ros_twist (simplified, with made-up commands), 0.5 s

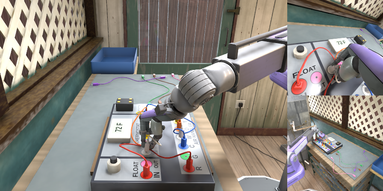R 718 363 77, 17 14 -97, 59 -81 -2, 0, tips 2 42 119, 18 57 121, 6 33 71, -8 29 66, -17 31 58. Base. Camera 738 907 467, -2 -92 -40, -100 2 0

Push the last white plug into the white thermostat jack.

twist: {linear: {x: -0.001, y: -0.002, z: 0.006}, angular: {x: -0.06, y: 0.03, z: 0.43}}
gripper: {position: 0.009}
thumb: {thumb_x: 0.008, thumb_y: -0.047, thumb_z: 0.012}
index: {index_x: -0.008, index_y: 0.043, index_z: 0.012}
middle: {middle_x: 0.000, middle_y: 0.005, middle_z: 0.019}
ring: {ring_x: -0.001, ring_y: 0.004, ring_z: 0.015}
little: {little_x: -0.001, little_y: 0.002, little_z: 0.012}
cmd_vel: {linear: {x: 0.000, y: 0.000}, angular: {z: 0.000}}
